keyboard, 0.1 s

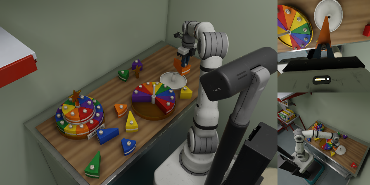R 261 824 1127, 0 100 1, 73 -1 68, 18. Base. Camera 1941, 0 68 73, 100 0 0

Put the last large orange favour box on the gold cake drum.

> a10 r3 s21 e1 x3
